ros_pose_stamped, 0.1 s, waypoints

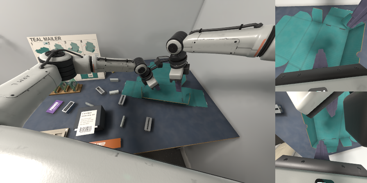R 511 -142 109, 1 -34 -94, 97 -21 8, 0. L 570 -39 21, 27 -47 -84, -86 -52 1, 0. Base. Head 12 52. Camera 144 15 507, 60 13 -79, 21 -98 0
right_pose: {position: {x: 0.5110, y: -0.1420, z: 0.1087}, orientation: {x: 0.769, y: 0.615, z: -0.105, w: 0.138}}
right_gripper: {position: 0.0000}
left_pose: {position: {x: 0.5704, y: -0.0388, z: 0.0215}, orientation: {x: 0.836, y: -0.471, z: 0.243, w: 0.144}}
left_gripper: {position: 0.0000}
base: {forward: 0.0000, left: 0.0000, turn_left: 0.000}
head: {pan: 0.209, tilt: 0.909}

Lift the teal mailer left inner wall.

right_pose: {position: {x: 0.5133, y: -0.1373, z: 0.1074}, orientation: {x: 0.775, y: 0.612, z: -0.088, w: 0.127}}
left_pose: {position: {x: 0.5710, y: -0.0343, z: 0.0325}, orientation: {x: 0.871, y: -0.409, z: 0.224, w: 0.153}}
left_gripper: {position: 0.0400}
base: {forward: -0.0002, left: 0.0000, turn_left: 0.000}
head: {pan: 0.207, tilt: 0.907}
